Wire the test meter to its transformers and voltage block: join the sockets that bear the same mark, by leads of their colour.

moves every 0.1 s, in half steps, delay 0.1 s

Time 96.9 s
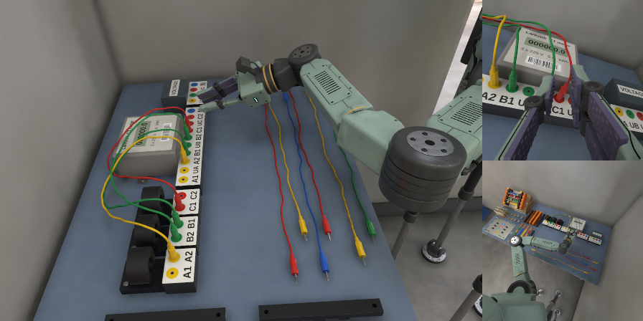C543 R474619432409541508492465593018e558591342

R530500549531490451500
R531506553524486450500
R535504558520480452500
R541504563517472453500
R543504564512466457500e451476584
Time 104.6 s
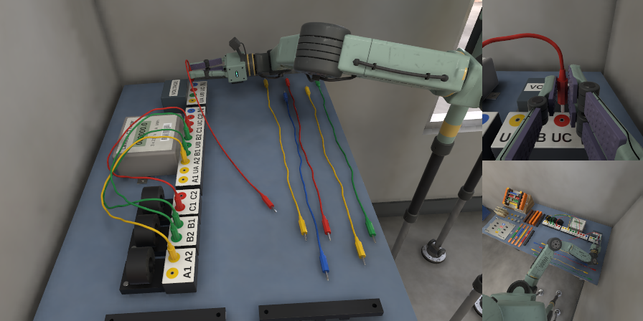C543 R459630487400507496496500600012e534581412

R501508497499500498500
R499514498
R499520498
R500524500
R500526500
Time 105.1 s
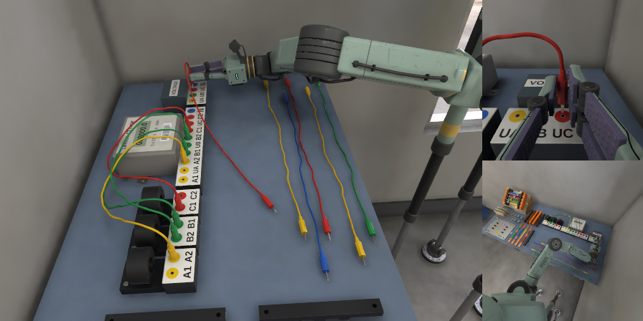C543 R459633487400508496496500600012e534583412

R500526500
R500530500
R500534500
R497538499e499514509
R497538499
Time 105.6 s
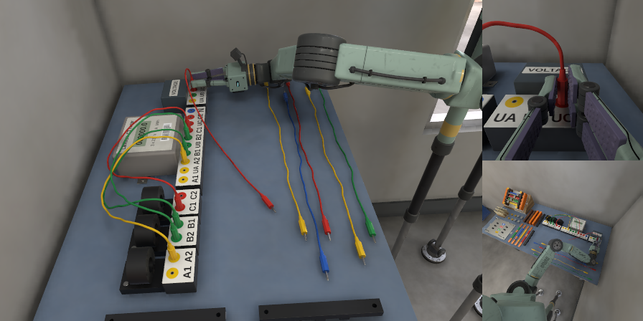C543 R460638487400506496496500600012e533587414

R497528499
R497514499
R497506499
R497498499
hold
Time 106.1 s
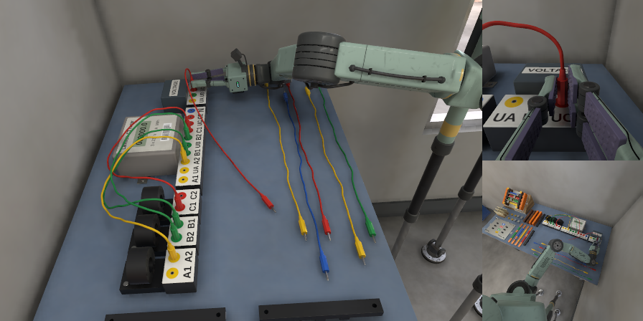C543 R459638487400506496496500600012e533586414

R499498498
hold
hold
R500498500499500498510
R500498500499500498506
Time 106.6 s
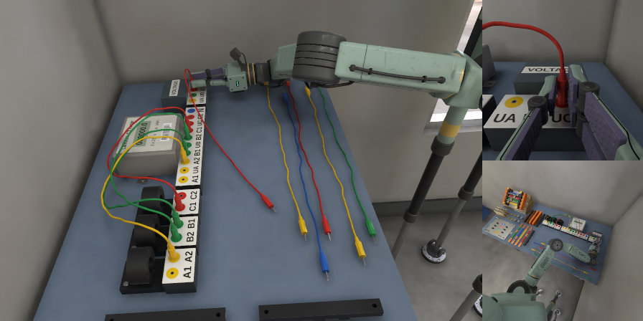C543 R459638487400507497497500600012e533586413

hold
hold
R508500500
R521496502
R532482502
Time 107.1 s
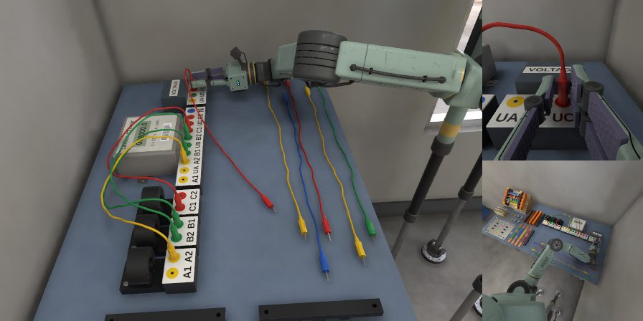C543 R460637487400508497497500600018e533585413

R540460502
R539440496506510500500
R531432486516528497500e511452407
R527434464524542497500e517466352
R528448441526548496500e531494316
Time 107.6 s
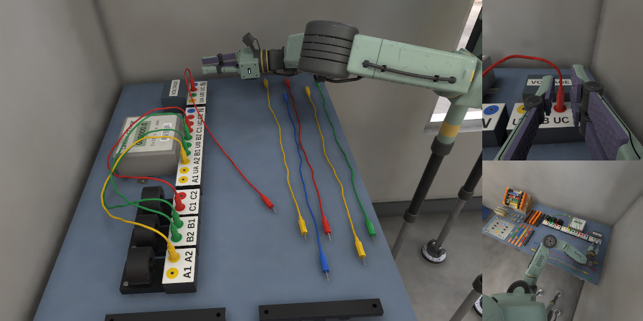C543 R470624485401509511510493599018e535577403

R529464420527552498500e554506297
R529484405525554499500
R533494391522552495500
R536498380517548493500
R537500377510540486500
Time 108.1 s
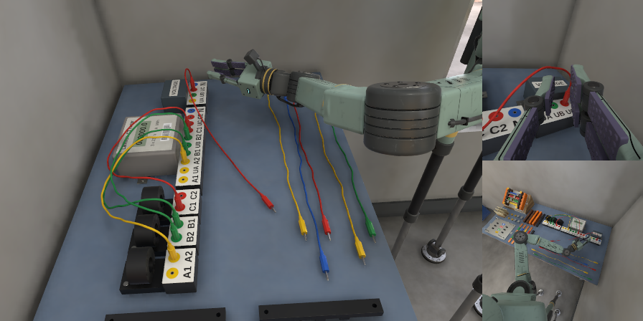C543 R478618461417506555552471581018e552578353

R536500375502530479500
R535498372493522471500
R535498372486518462500
R535498376478516457500
R532498381473516454500e582412502
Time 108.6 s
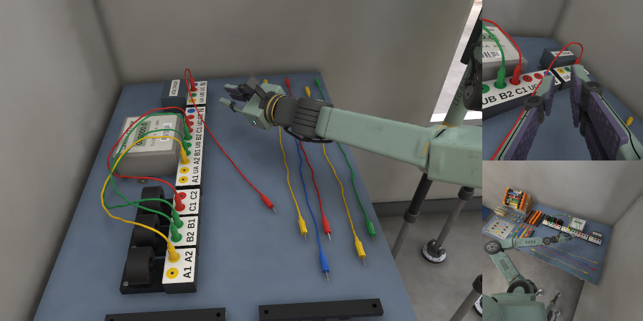C543 R488617428436528571559459569018e587577325

R532498387468520458500e555434508
R529500399465524463500e525470505
R527502406462526466500e503496501
R528502409458530471500e485514498
R527502420457532478500e473518500
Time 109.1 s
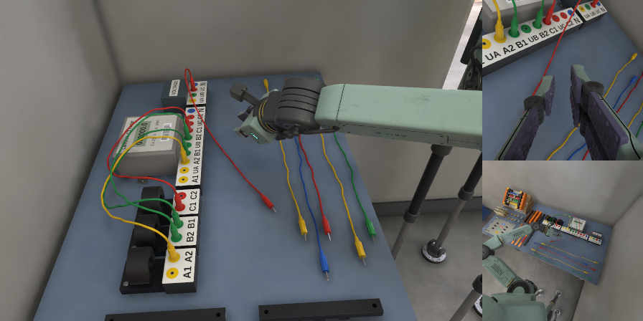C543 R497617400467568566560461570018e600564325

R526506429457532482500e465518503
R524516436453532485500e461522504
R521530445450530488500e458522507
R517546461449530491500e456508514
R514560479451528490500e450504520
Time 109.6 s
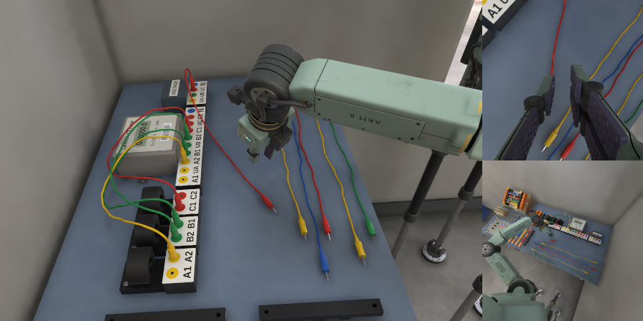C543 R503621384493593537575481563018e592570325

R510568491449526491500e443498526
R504570501451524492500e438506530
R502560506460518494500e445512526
R501550504474512496500e462512518
R501534502485506498500
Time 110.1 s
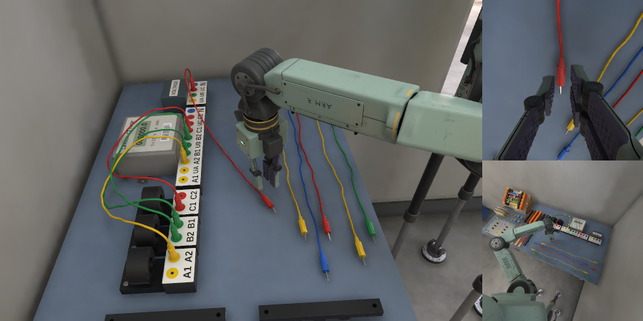C543 R505638383504600498586498550018e578571331

hold
R500502500
hold
hold
R500522500
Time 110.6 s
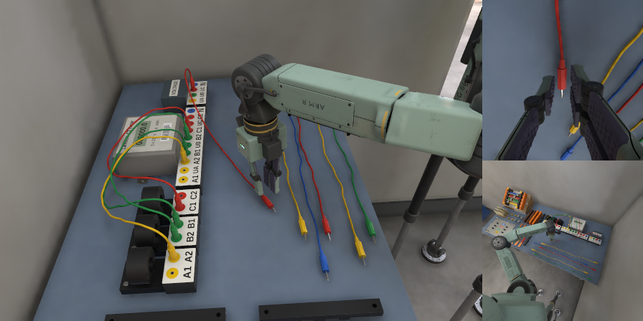C543 R505641383504600493587500549018e575572333

R497542499503500501500
R497542499
R500530500
R503516501
R500508500500500500482
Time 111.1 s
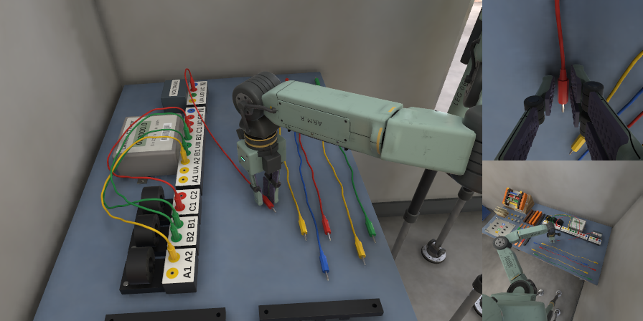C543 R505650383503600495587500549018e574576332

hold
hold
R500500500
hold
hold
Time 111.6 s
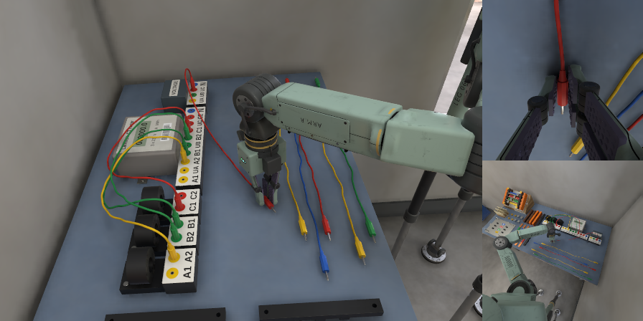C543 R505650383503600495587500549012e574576332

hold
hold
hold
hold
R500496500
R500480500
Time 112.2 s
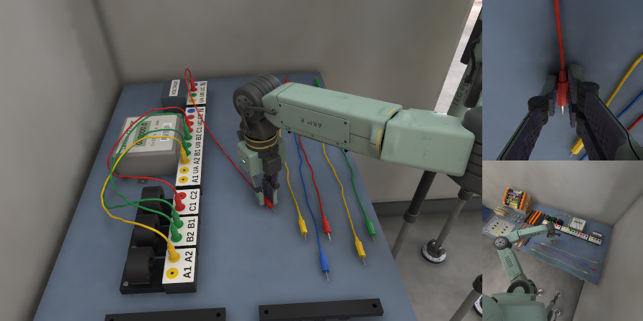C543 R505650383503600495587500549012e574576332

R500460500504502499500
R501444497524506497500
R501434496542508495500
R498430492553508494500
R492430494556508491500
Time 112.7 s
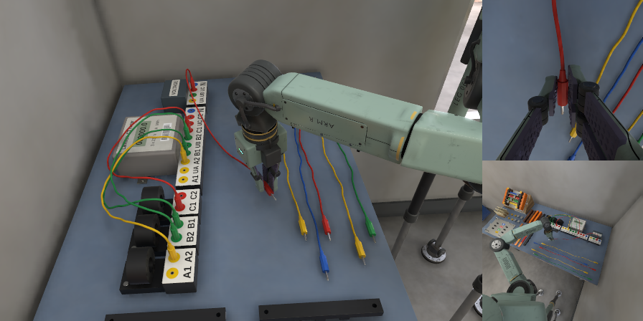C543 R505637382506599515589488544012e579577329

R484434497556506491500
R477436499555504489500
R467438502555500489500
R460440506555496487500
R450448509555492487500
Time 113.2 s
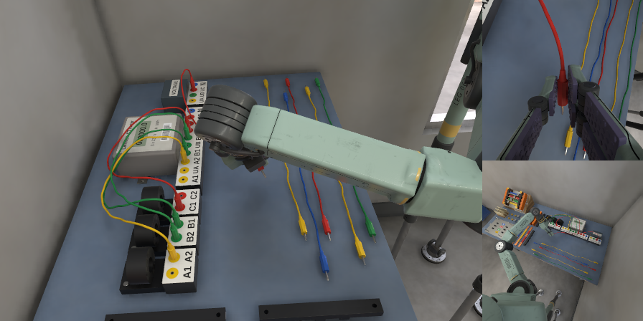C543 R499619381515578561588462528012e578589327

R443452512554488485500
R438454515552482486500
R436452516548478485500
R434450516545472484500
R432452517543466484500
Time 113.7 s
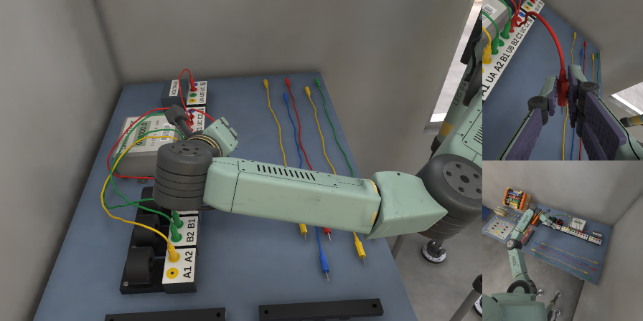C543 R483605385511540591578440517012e566599334

R433454519539462486500
R433452519538458486500
R431448520536456487500
R431446520534454487500
R430444524532454490500
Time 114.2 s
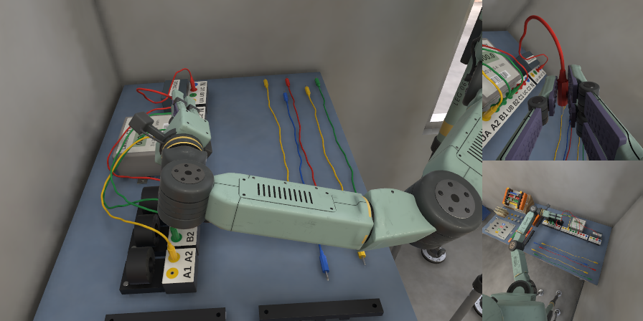C543 R465592390480507598563424519012e565608335

R427446529534452489500
R431460549531454492500e513526496
R444484570528454495500e510532499
R479526586522458497500
R514562590512460498500
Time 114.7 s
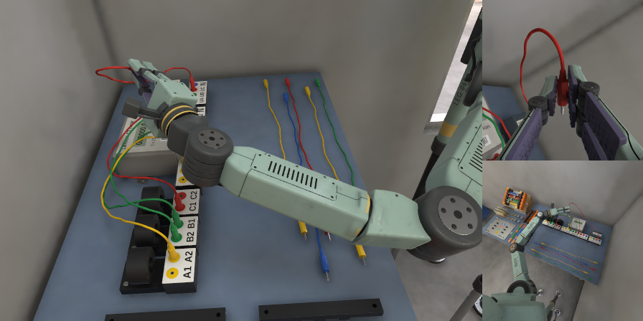C543 R448583403442485580549415519012e568614334

R534576588494462500500
R543578591479462500500
R541568584466464500500
R534556569460466498500e474312510
R526546555456468499500
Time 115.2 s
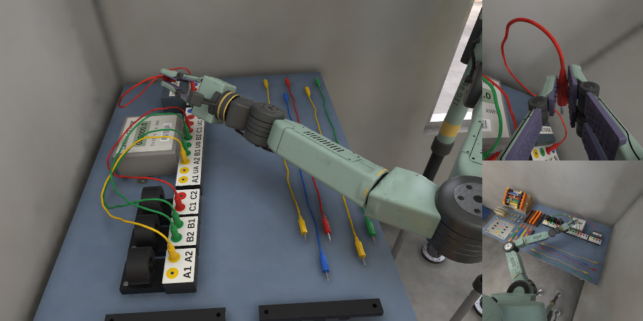C543 R457601426418493557539420546012e573605329

R520540550452468500500
R517536547453468502500e447380584
R511534541453468504500e443440579
R508538537451470505500e437482574
R502538533452472507500e437512568
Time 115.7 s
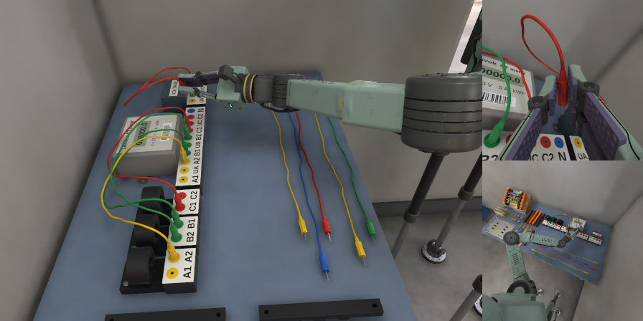C543 R462612438405510530521450584012e561571345

R498540526454472508500e438536563
R493542519452472509500e439534572
R494544514452474509500
R496544514457478509500
R499544509475486506500
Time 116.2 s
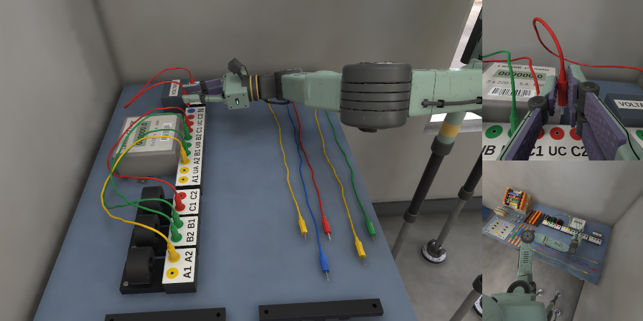C543 R461625444400508499499496600012e543576368

R499540503492494502500
R498522501
R500508500
R500500500
hold
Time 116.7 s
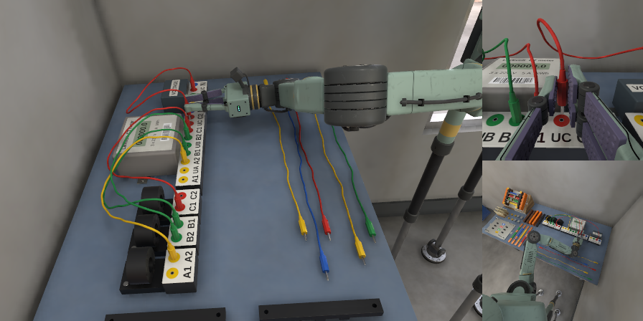C543 R461630445400507496496500600012e540580371

hold
hold
hold
hold
R497508499499500503500
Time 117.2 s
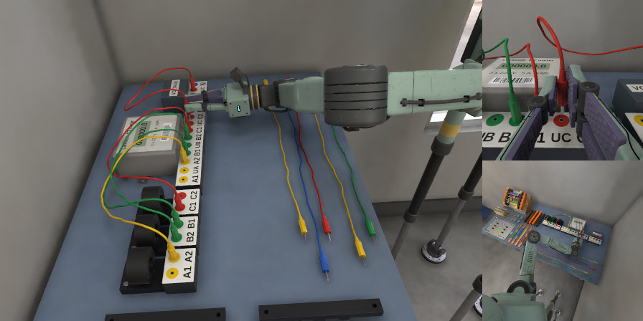C543 R461630445400507496496500600012e540580371

R496516499499500504500
R497522499
R500522500
R501522502
R500528500
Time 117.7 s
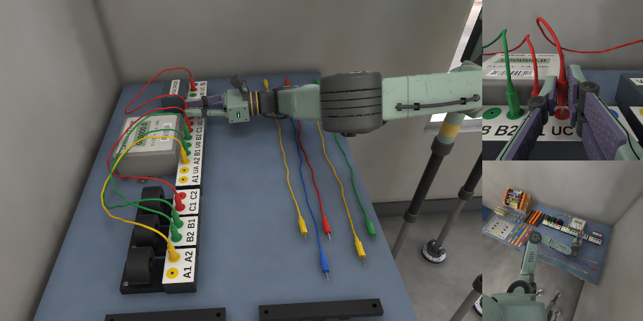C543 R461635445400504496496500600012e539585372

R500532500
R498538501e494516508
R498542501
R497544499
R498528501
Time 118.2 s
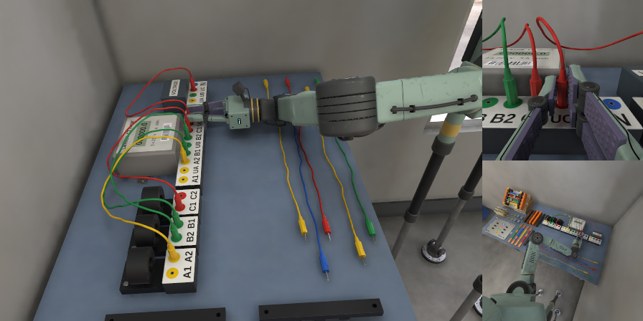C543 R461638445400501496496500600012e538587374

R498514501
R500504500
R500498500
R500496500
R500496500
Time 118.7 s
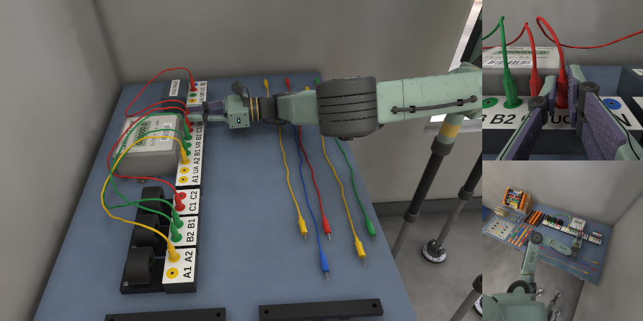C543 R460638445400504496496500600012e539587373

hold
hold
R500496500500500500510
R500496500500500500506
hold
hold
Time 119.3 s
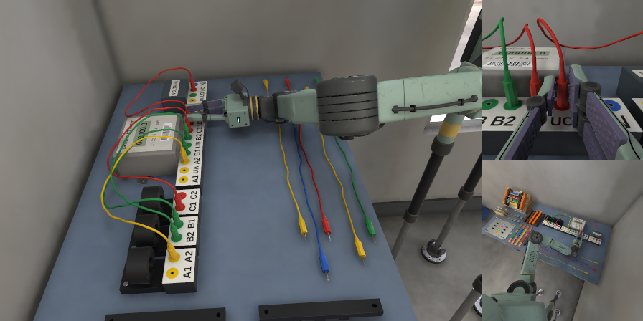C543 R460637445400504496496500600017e539586373

R508502500
R521498502
R534482502
R540460502
R535444499501512497500
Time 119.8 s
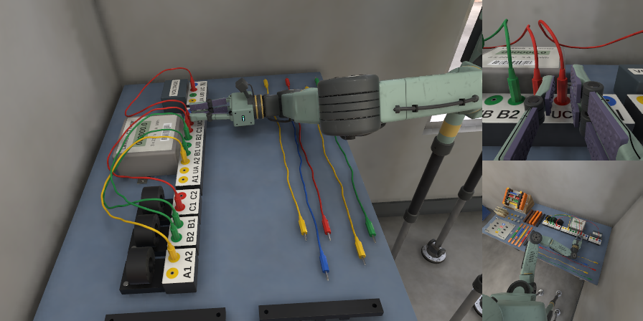C543 R465636445400505496496500600018e539585372

R527442494504534492500e556446418
R522446483504550492500e585468371
R523452474502556493500e605484360
R527460464498558492500e617476378
R532470454493558492500
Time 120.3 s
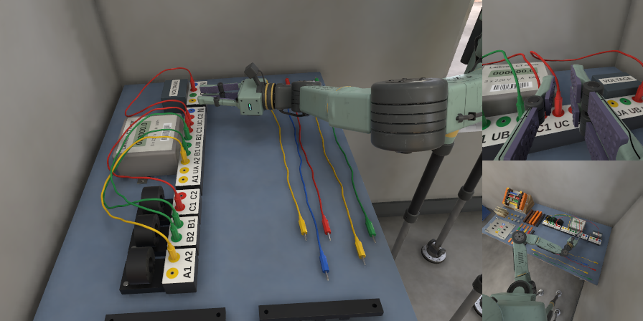C543 R472622442404510527527497596018e556575348

R535480445487556492500
R535492439481554491500
R537498436474550489500
R539500431466546485500
R542500432462540485500
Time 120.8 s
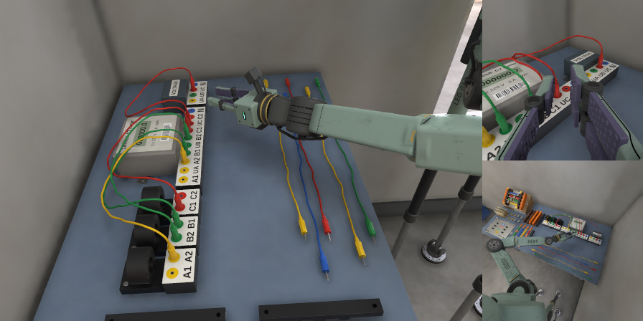C543 R482617428429525566569505572018e586573326

R544500427457534482500
R549500422454532481500e540460502
R556500418454530479500e535478497
R561502408454526479500e533500492
R566502396452524481500e534518483
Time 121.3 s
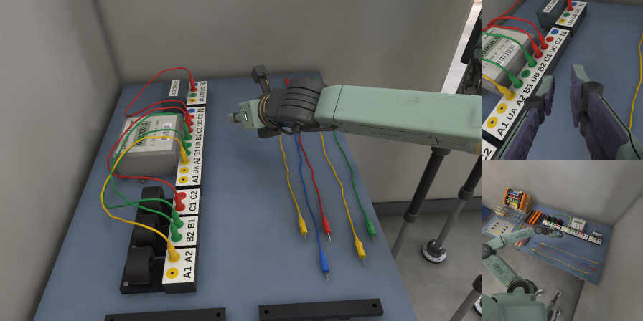C543 R495617408458561568589514542018e599566324

R572504387452522481500e534522483
R574506387453520483500e534512487
R574510387448516483500e531508492
R570516394448512481500e522504495
R559534413448510481500e508498500
